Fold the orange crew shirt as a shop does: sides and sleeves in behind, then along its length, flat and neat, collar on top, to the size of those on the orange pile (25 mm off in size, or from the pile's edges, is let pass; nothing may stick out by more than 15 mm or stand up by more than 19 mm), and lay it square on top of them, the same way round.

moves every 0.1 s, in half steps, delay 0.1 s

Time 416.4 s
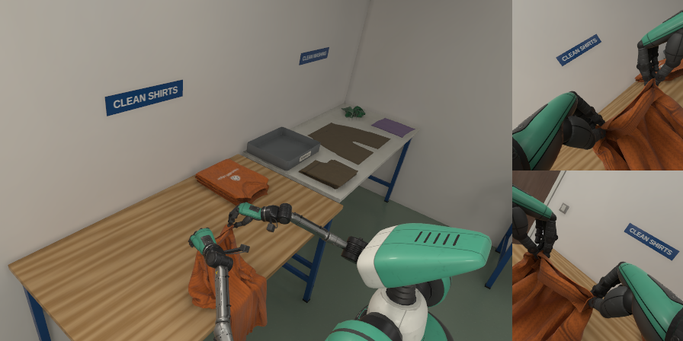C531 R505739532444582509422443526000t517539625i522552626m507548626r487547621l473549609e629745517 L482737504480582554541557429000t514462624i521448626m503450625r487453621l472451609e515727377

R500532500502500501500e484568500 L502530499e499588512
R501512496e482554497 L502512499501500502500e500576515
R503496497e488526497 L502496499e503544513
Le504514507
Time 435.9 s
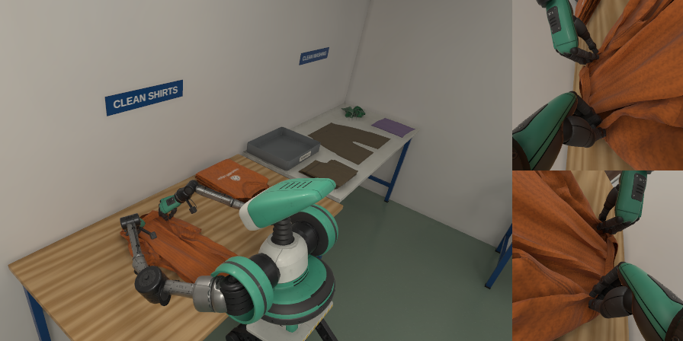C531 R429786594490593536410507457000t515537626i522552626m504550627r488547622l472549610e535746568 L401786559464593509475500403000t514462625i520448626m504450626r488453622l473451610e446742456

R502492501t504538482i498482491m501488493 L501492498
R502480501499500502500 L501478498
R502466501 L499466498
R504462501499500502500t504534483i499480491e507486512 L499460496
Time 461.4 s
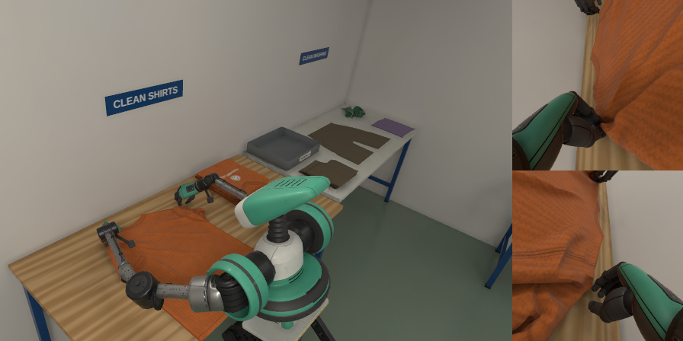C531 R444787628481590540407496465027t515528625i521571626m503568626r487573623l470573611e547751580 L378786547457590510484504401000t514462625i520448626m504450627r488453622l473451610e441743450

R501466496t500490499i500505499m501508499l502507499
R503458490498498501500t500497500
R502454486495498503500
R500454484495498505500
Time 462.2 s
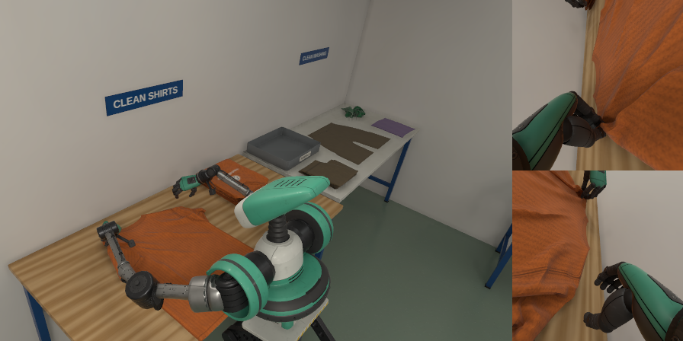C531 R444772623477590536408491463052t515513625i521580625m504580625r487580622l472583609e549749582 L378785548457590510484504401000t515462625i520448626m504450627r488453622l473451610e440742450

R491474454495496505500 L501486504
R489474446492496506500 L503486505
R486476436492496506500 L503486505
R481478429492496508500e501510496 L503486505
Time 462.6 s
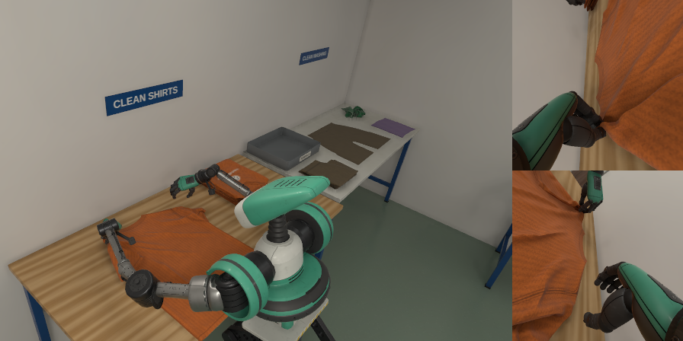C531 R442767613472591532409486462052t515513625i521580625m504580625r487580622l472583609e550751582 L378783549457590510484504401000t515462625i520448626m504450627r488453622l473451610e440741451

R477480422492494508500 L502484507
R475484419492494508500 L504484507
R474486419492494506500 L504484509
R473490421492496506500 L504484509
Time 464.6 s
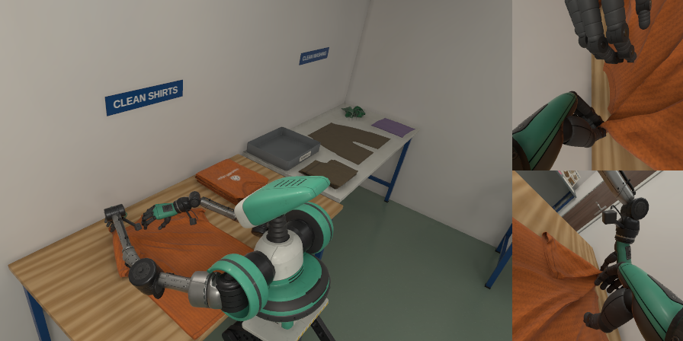C531 R421771558454588510419463455052t515513625i521580625m504580625r487580622l472583609e541764567 L382773556456590507484500401000t515462625i520448626m504450627r488453622l473451610e441736458

hold
R498500493497500503500t500497500i500503500m500504500r500504500l500504500e501498502
R493500488495500505500t500495500i500505500m500506500r500506500l501503500e501498504
R488500482492498506500l501502500e499496504
R488502482490498508500m500502500l500502500e498498501
R488504482490496508500
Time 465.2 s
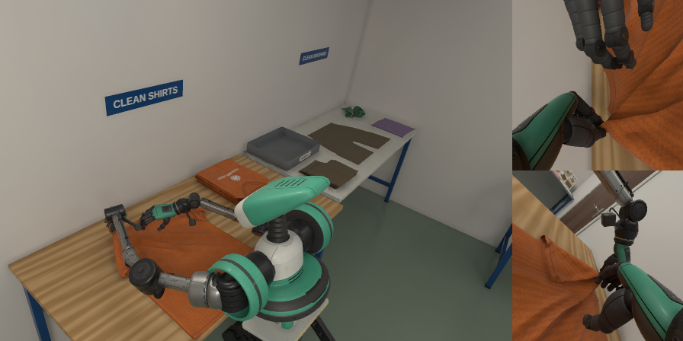C531 R420771556452587507420459456060t515509625i521584625m504585625r487586622l473586609e541763568 L382773556457590507484500401000t515462625i520448626m504450627r488453622l473451610e441736458

R488508482490496508500
R485508479487496509500
R483510479487496511500
R483512479487496511500
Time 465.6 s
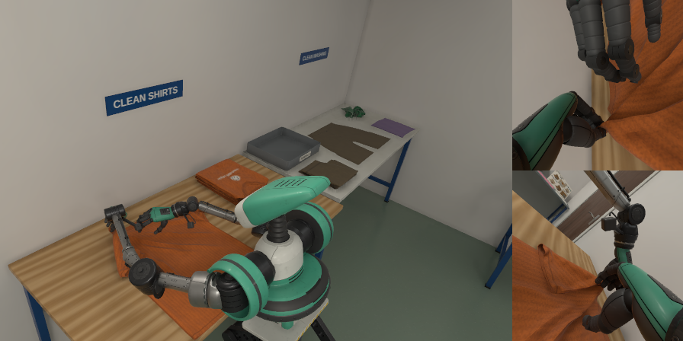C531 R417773552447585499424451458062t515509625i521585625m504586625r487586622l473588609e541764566 L382773556456590507484500401000t515462625i520448626m504450627r488453622l473451610e441736458

R485514479487494511500
R485514479486494513500
R484518481486494513500
R486526484484492514500
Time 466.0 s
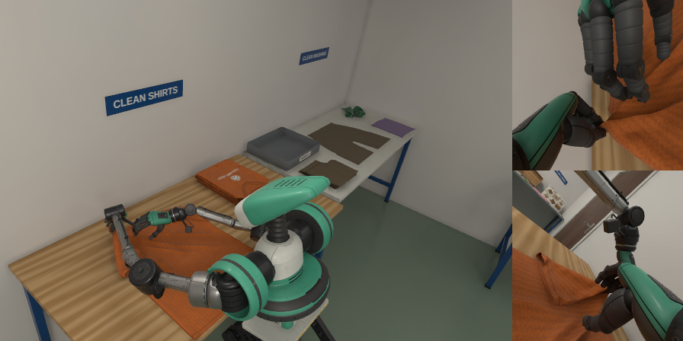C531 R413775547441580489429442460062t515509625i521585625m504586625r487586622l473588609e539767562 L382773556456590507484500401000t515462625i520448626m504450627r488453622l473451610e441736458

R488530489484492514500
R488530491486494513500
R487524486491496510500
R484514483495498505500
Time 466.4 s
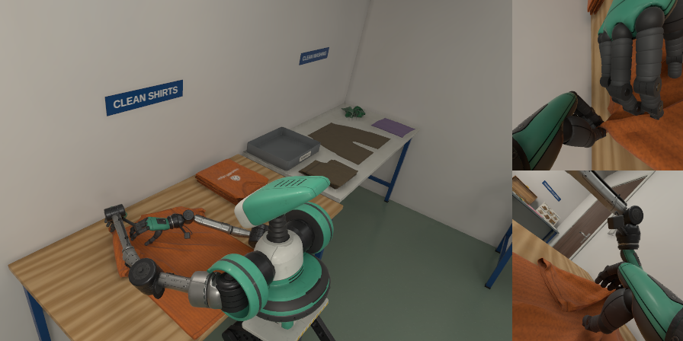C531 R410780544435572477437431463062t515509625i521585625m504586625r487586622l473588609e538770556 L382773556456590507484500401000t515462625i520448626m504450627r488453622l473451610e441736458

R481506478
R479500478
R477502476e480484497
R477500477e481480503
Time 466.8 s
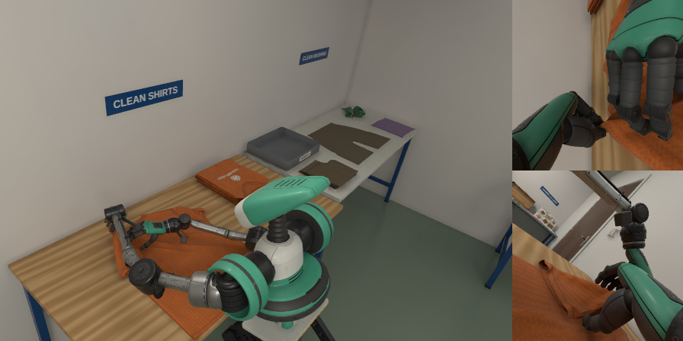C531 R406782540433570475439429464062t515509625i521585625m504586625r487586622l473588609e534770552 L382773556456590507484500401000t515462625i520448626m504450627r488453622l473451610e441736458

R476498479e481478503
R485498486e487488501
hold
hold
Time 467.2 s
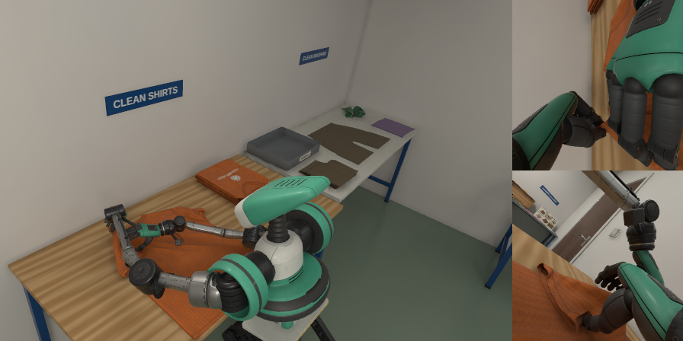C531 R402783536433570475439429464062t515509625i521585625m504586625r487586622l473588609e530766552 L382773556456590507484500401000t515462625i520448626m504450627r488453622l473451610e441736458

R502498501
hold
Rt500502500i500497500m500498500r500498500l500498500
R500500500t500504500i500494500m500495500r500495500l500496500
R502502501501500498500t500504500m500495500l500496500
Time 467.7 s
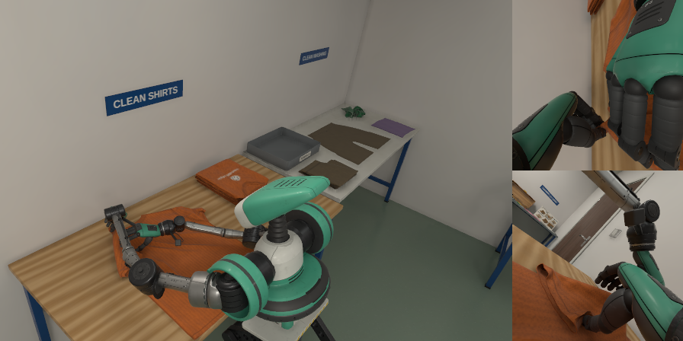C531 R402782536433570475439429464061t515509625i521584625m504585625r487586622l473587609e531766552 L382773556456590507484500401000t515462625i520448626m504450627r488453622l473451610e441736458

R502504501503500497500t500504500i500495500m500495500r500495500l500496500e500492515
R502504501503500497500t500504500i500495500m500495500r500495500l500496500e501488519
R504504501503500497500i500495500m500495500r500495500l500496500
R504504501t500504500i500496500m500495500r500494500l500497500
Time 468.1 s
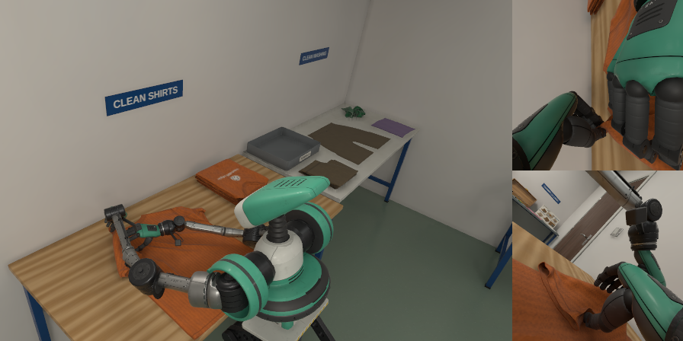C531 R402783536435572476438431463049t515514625i521577625m504579625r487579622l473581610e531765554 L382773556456590507484500401000t515462625i520448626m504450627r488453622l473451610e441736458

R504502501501500496500t500504500i500496500m500495500r500494500l500496500
R502504501t500504500i500496500m500495500r500494500
R502504501503500497500t500505500i500496500m500495500r500494500l500497500
R504506501t500505500i500496500m500495500r500494500l500496500
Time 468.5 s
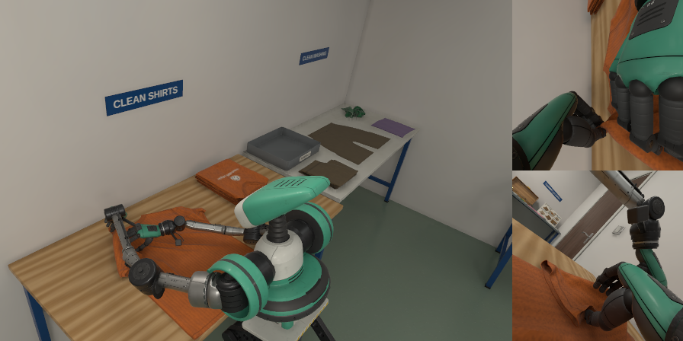C531 R403784536436573477436433463039t515518625i521572625m504572625r487572622l473577609e531764555 L382773556456590507484500401000t515462625i520448626m504450627r488453622l473451610e441736458

R503502503503500497500t500505500i500496500m500495500r500494500
R503504503t500506500i500496500m500495500r500494500l500496500
R502502501501498496500t500506500i500496500m500495500r500494500l500496500
R504504501501500496500t500506499i500496500m500495500r500494500l500496500
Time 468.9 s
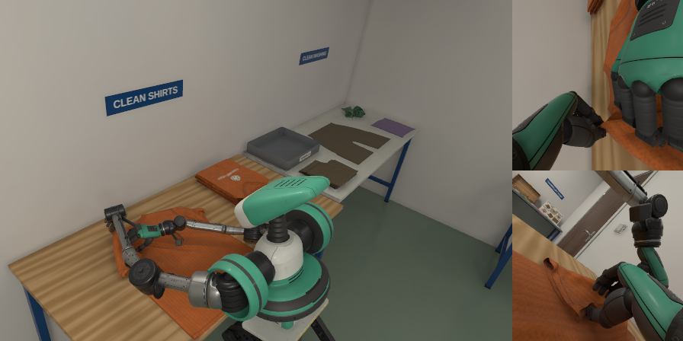C531 R403785537438575478435435461027t515524625i521567625m504566625r487564622l473572609e531764556 L382773556456590507484500401000t515462625i520448626m504450627r488453622l473451610e441736458

R504502501503500497500t500506499i500496500m500495500r500494499l500495500
R504504501i500496500m500495500r500494499l500495500
R504502501501500498500t499503500i500496500m500495500r500494500l500495500
R504504501501500496500t499503500i500496500m500495500r500495500l500494500
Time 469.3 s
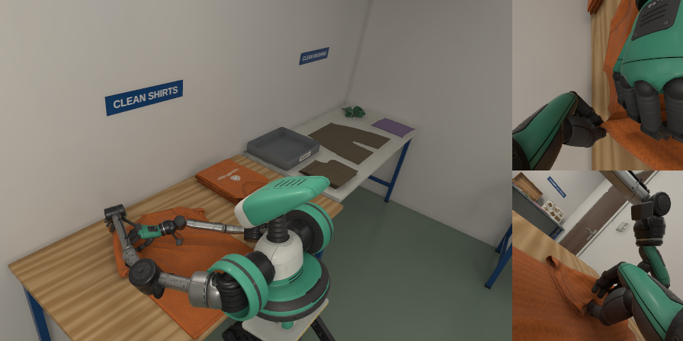C531 R404786537439577479434437460015t516531624i521562625m504559625r487557621l472566610e531763557 L382773556456590507484500401000t515462625i520448626m504450627r488453622l473451610e441736458

Rt500503500i500496500m500495500r500495500l500494500
R502502501503500497500t500504500i500496500m500495500r500494500l500494500
R504502501503500497500t500504500i500496500m500495500l500494500
R504502501t500504500i500495500m500494500l500494500
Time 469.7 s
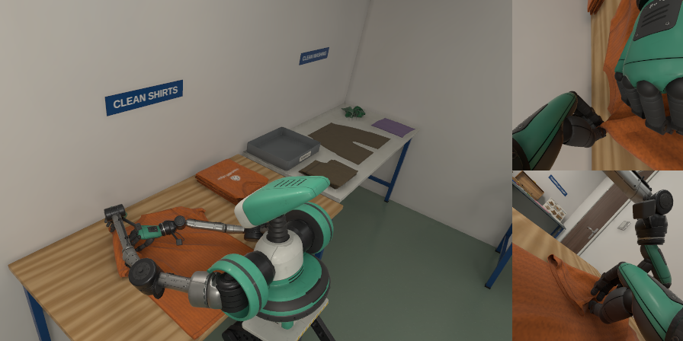C531 R405787537441578479432438460006t515535624i521557625m504553626r487550622l472559610e532763558 L382773556456590507484500401000t515462625i520448626m504450627r488453622l473451610e441736458

R504502501501500498500t500504500i500495500l500494500
R502502501t500504501i500495500m500496500l500494500
Rt500505500i500494499
Rt500507500
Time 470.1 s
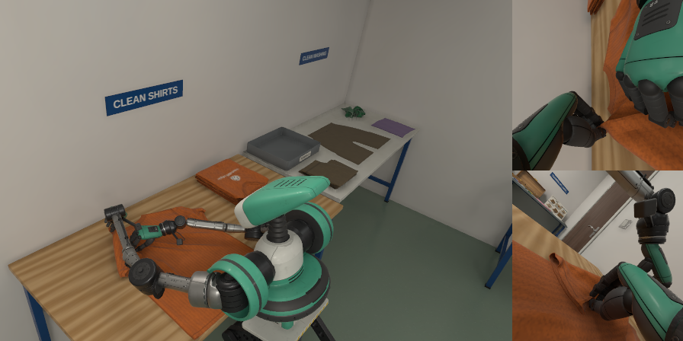C531 R405788538442579480431440459000t515537625i521552626m504549627r487547622l472552610e532762559 L382773556456590507484500401000t515462625i520448626m504450627r488453622l473451610e441736458

Rt500508499
Rt501515495i499492497m500496497
Rt503526489i498485494m501494496
Rt504535482i497479491m501492495
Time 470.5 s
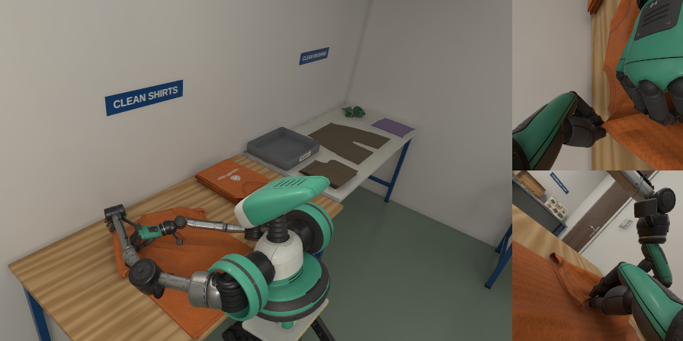C531 R405788537442579480431440459000t514540626i521552626m504545625r487547622l472549610e532762559 L382773556456590507484500401000t514462625i520448626m504450627r488453622l473451610e441736458

Rt505533483
hold
hold
Rt505525487
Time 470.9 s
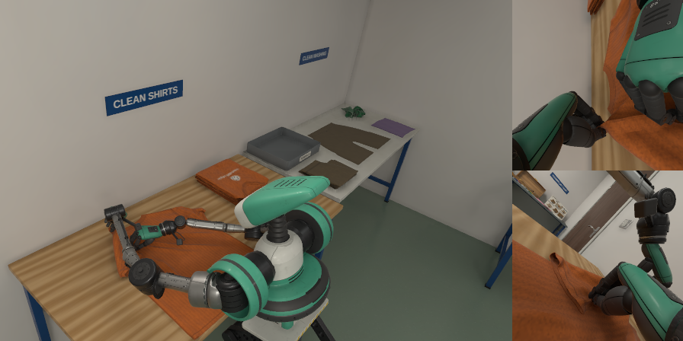C531 R405788537442579480431440459000t513548622i522549625m502546625r487547622l472549610e532762559 L382773556456590507484500401000t514462625i520448626m504450627r488453622l473451610e441736458

hold
R505496505
R509492513 L502498499500502500500
R514488518502500499500
R514488518 L502500499500502500500
R515488521502498499500 L502500501500502500500
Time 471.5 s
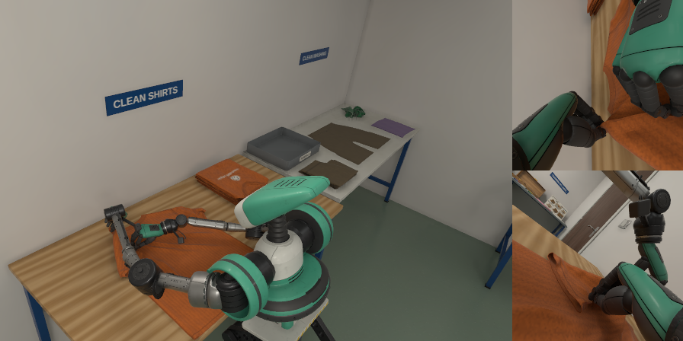C531 R407787540443579481431440459000t513550622i522546624m502547625r487547622l472549610e533762560 L382773556457590508483500401000t514462625i520448626m504450627r488453622l473451610e441736458

R517488523 L504500501
R518486527502498501500 L504498501500502500500
R520486528502498499500 L506500502500504500500
R521486530504498499500
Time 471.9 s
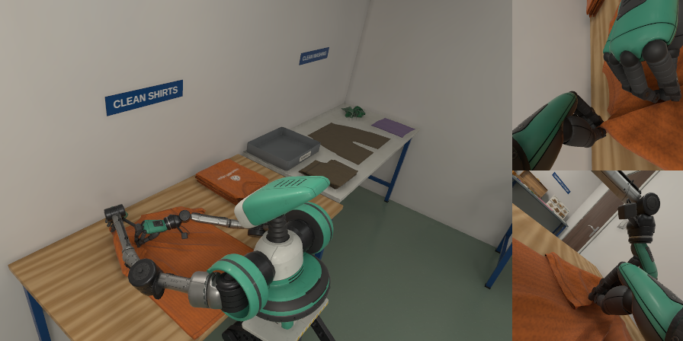C531 R410784544443580481431441458000t513550622i522546624m502547625r487547622l472549610e536762564 L383773556457590508482500402000t514462625i520448626m504450627r488453622l473451610e441736458

R523486533504498499500 L506502502
R525486538504498499500i497485492 L507500504
R528486542505498497500 L511502507
R531484547507496498500t502493503i499503501m502501500r500502500 L514502510
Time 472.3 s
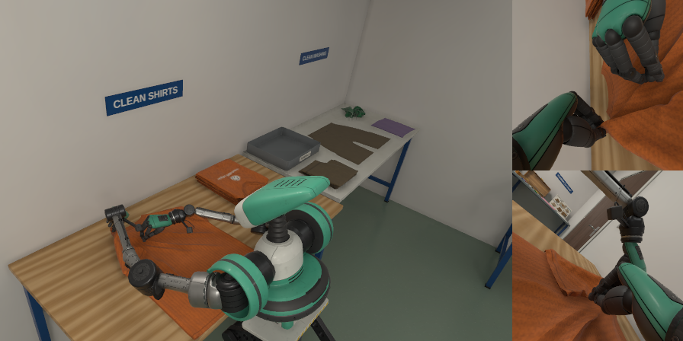C531 R414782551444581483431443455000t513550622i522546624m502547625r487547622l472549610e540761568 L384774557457590509480500402000t514462625i520448626m504450627r488453622l473451610e441737458

R533486550507496498500t502494502m502503500r500504500l500504500e524486529 L515506512
R533486550506494500500t502494502i500503501r500503500 L517506515
R531488549507494498500t503500500i499498499m501499499 L519506515
R529490547507494498500t502504498i500495498m500498499 L519506515
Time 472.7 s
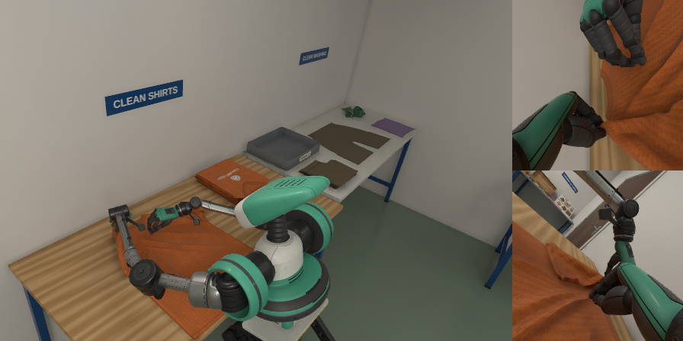C531 R421779561445583485432446451000t513549622i522550626m504550626r487550622l472552610e544759573 L386775559457590509480500402000t514462625i520448626m504450627r488453622l473451610e441737459

R527494540504496499500t501500499i500497499m500499499 L517508515
R522500535504496499500t500495500i501501500m500501500 L515510514
R519506530504496499500i500502501 L512512511
R516508527502496501500i501502501m499501501 L510514509499498498500
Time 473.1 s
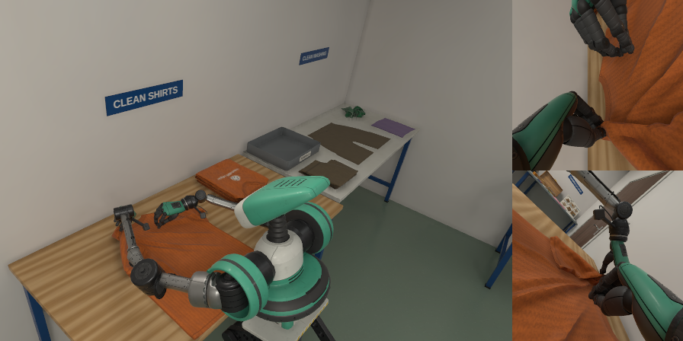C531 R426778570447584487433449446000t513549621i522549625m503550625r487551622l472553610e548758576 L390776562457590509480500402000t514462625i520448626m504450627r488453622l473451610e442738460

R515512522502496501500 L510516509
R513516520502496501500t499496500 L512514511
R511518520 L510514509500498500500
R508518517502498501500 L509514506
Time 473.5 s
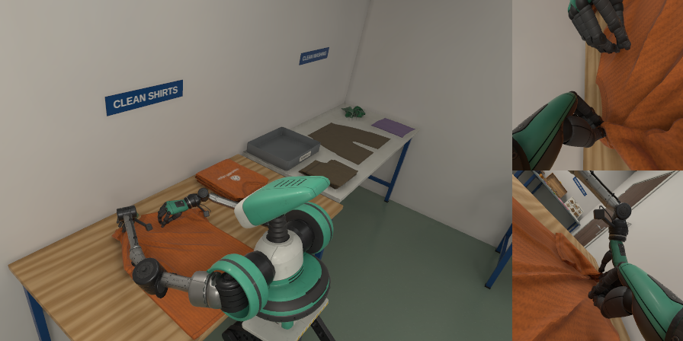C531 R429781575447584486435449443000t513548621i523549625m503549625r487551622l472553610e549758576 L392779564458590508481500402000t514462625i520448626m504450627r488453622l473451610e443739462

R507516514502498501500t499496501i501503501 L507514506500498500500
R506518510 L506514508501498498500
R506518510502498501500 L507512506
R505512505 L507508504500498500500
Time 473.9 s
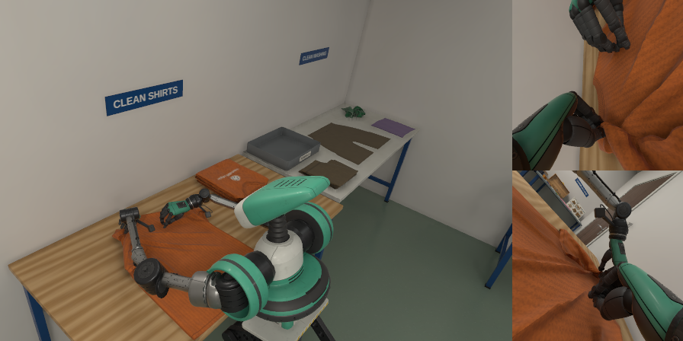C531 R430784578447584487436450442000t513547620i524550626m503549625r487551622l472553610e549759576 L393782566458590507483500401000t514462625i520448626m504450627r488453622l473451610e444741463

R503504503500498500500
Rt498498500 L500500500
hold
hold
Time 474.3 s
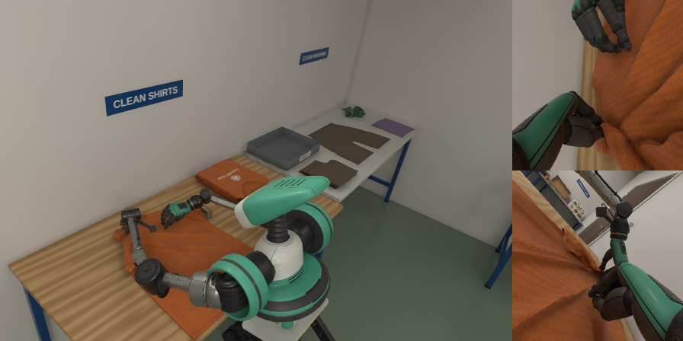C531 R431786579447584486437450441000t513545621i524552626m502551626r487551622l472553610e549760576 L394784566458590507484500401000t514462625i520448626m504450627r488453622l473451610e444741463

Rt499499501i499499500
Ri499498500
Rt499508497i498493497m501497498
Rt501519491i498487495m501494497
R502492501501502498500t501514494i499493497m501497498r500503500l500502500
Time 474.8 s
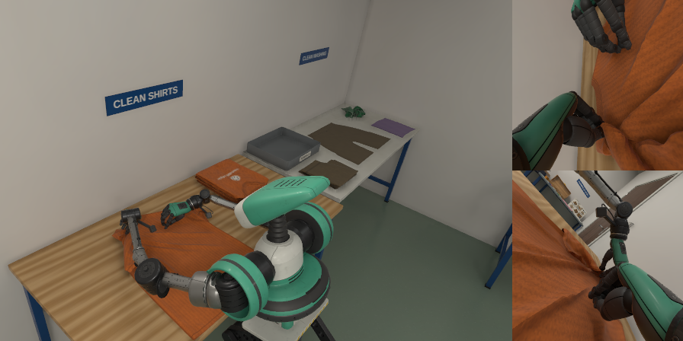C531 R431786579447584486436450441000t512546620i523547625m502551626r487551622l472553610e549760576 L394784566458590507484500401000t514462625i520448626m504450627r488453622l473451610e444741464

R505478505503502495500t500494500i500509502m500508500r500508500l499507501
R508464510506504493500t499472503i501529505m499522502r500519501l499522500
R511458513508504494500t498468503i501530503m500522501r500521500l499522500e512472524
R513460514506506491500t500473502i500525501m501517499r501514500l501516499
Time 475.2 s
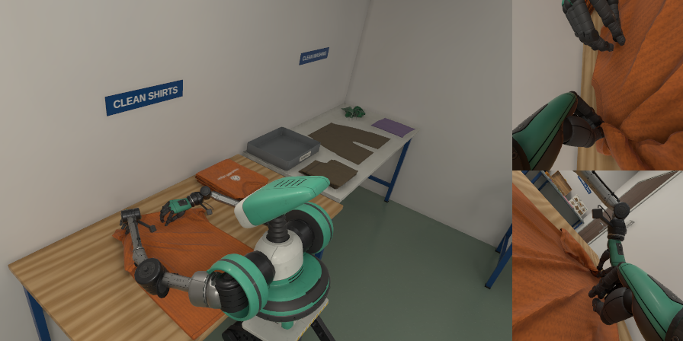C531 R432782580449586490434454441014t511533622i524559628m502566627r487564622l471568611e550758578 L394784566458590507484500401000t514462625i520448626m504450627r488453622l473451610e444741464

R514460516506506491500t501488500i499514498m502508498r500509499l502508499
R516468519507506489500t502496501i498507498r500506500
R519476522509506490500t502499501
R522484526509508488500t502500501r500502500
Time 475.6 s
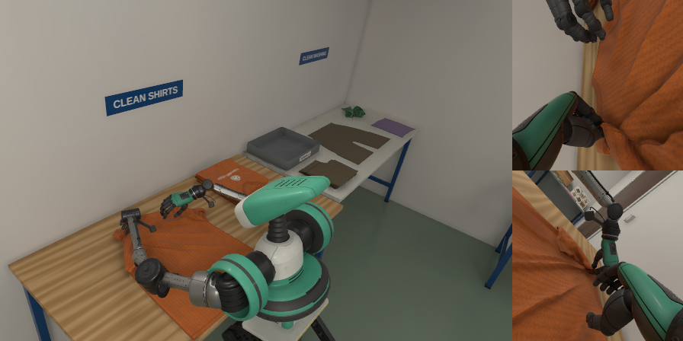C531 R435775584455589496428461442048t512515623i522578626m503578626r487577622l473580609e552752582 L394784566458590507484500401000t514462625i520448626m504450627r488453622l473451610e444741464

R525488529509508488500
R530490535509510488500
R532492537510510486500t501501500
R535492542510510486500i499499500
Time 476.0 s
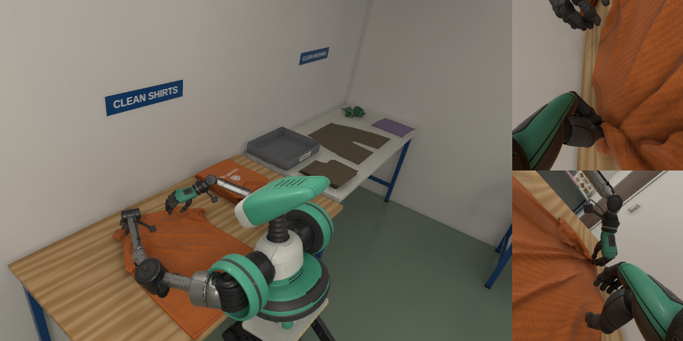C531 R441773591462592505422471445049t513515624i522578626m503578625r487578622l473580609e556748585 L394784566458590507484500401000t514462625i520448626m504450627r488453622l473451610e444741464

R536494543508510486500
R540496545508512486500t501501501 Li499520491
R540496545507512487500
R540496545507510487500
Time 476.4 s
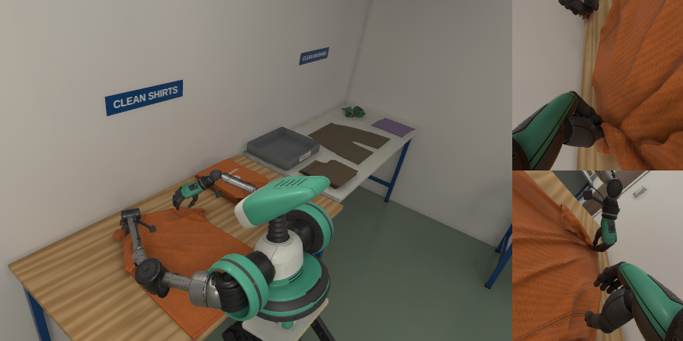C531 R449772600472595513415482450047t514516624i521578626m503578625r487578622l473580609e560745588 L394784566458590507484500401000t515462625i521449626m504450627r488453622l473451610e444741464

R538496545507510487500e519480513
R538496545505510487500e520480511
R535498542505510489500e518484509
R533498540504508491500
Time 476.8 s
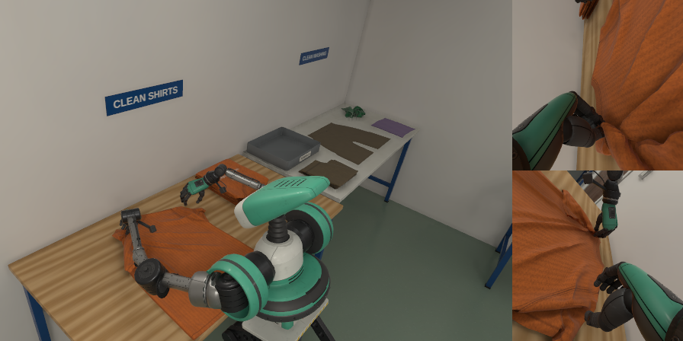C531 R457772610482596519411492455047t515516625i521578626m503578625r487578622l473580609e564741590 L394784566458591507484500401000t515461625i522449626m504450627r488453622l473451610e444741463

R532498535504506493500
R530498535504506493500
R529498532504508493500
R523500524502506494500
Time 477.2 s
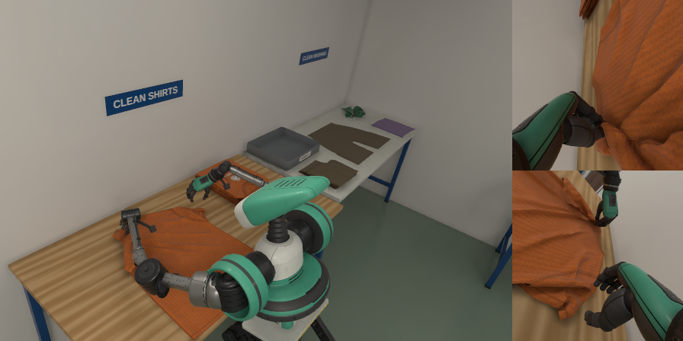C531 R463771617488597523409498459047t515516625i521578626m503578625r487578622l473580609e567739592 L394784566458590507484500401000t515461625i522449626m504450627r488453622l473451610e444741463

R513500514
hold
hold
hold
R501508498500498500500
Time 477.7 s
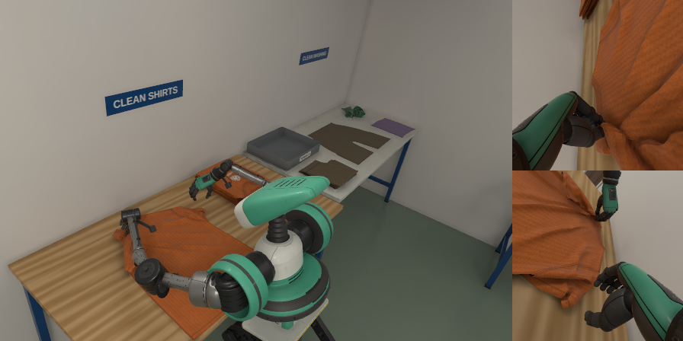C531 R465771620490597523408500461047t515516625i521578626m503578625r487578622l473580609e568739592 L394784566458590507484500401000t515461625i522449626m504450627r488453622l473451610e444741463

R505520497498496501500
R507532498495492503500
R509536496493490502500
R507538496493488502500
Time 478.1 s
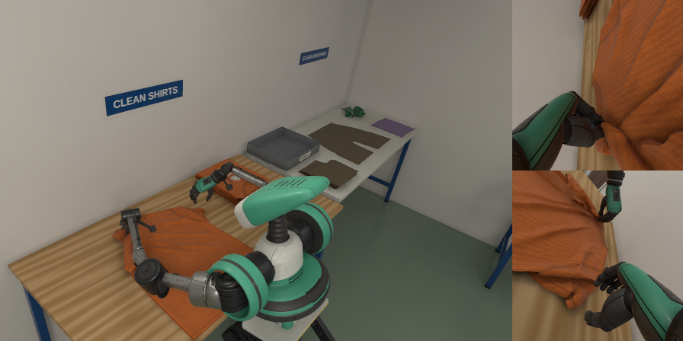C531 R466776620488597521409498458047t515516625i521578626m503578625r487578622l473580609e569740592 L394784566458590507484500401000t515461625i522449626m504450627r488453622l473451610e444741463

R507540496493490502500
R507538498495494503500
R504534499498496501500
R502530501
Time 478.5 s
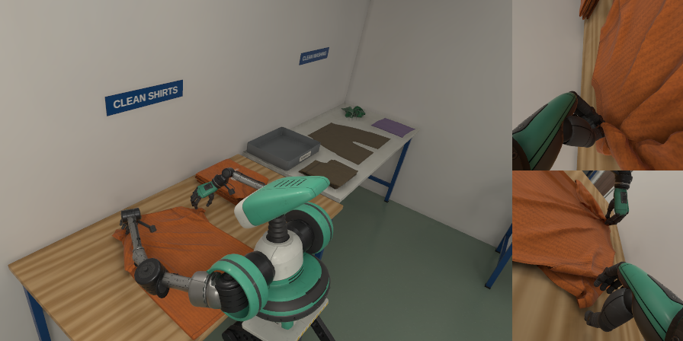C531 R468784619485598516412495453047t515516625i521578626m503578625r487578622l473580609e569744591 L394784566458590507484500401000t515461625i522449626m504450627r488453622l473451610e444741463

R501526498
R501520498
R500514500
R500508500
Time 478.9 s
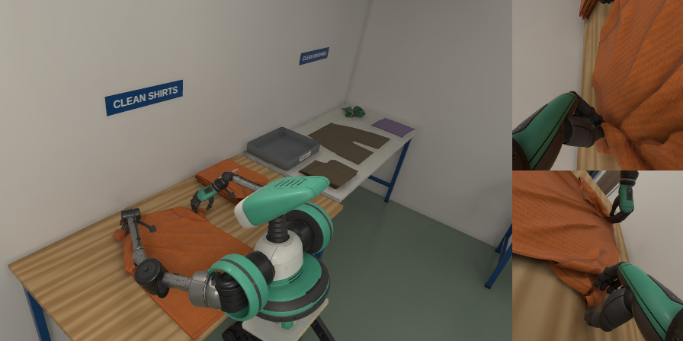C531 R468789619485598516413495452047t515516625i521578626m503578625r487578622l473580609e569746590 L394784566458590507484500401000t515461625i522449626m504450627r488453622l473451610e444741463

hold
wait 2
Rt500505500i500494500m501495500r500495500l500496500
R500500500
Rt500505500i500494500m500495500r500495500l500496500
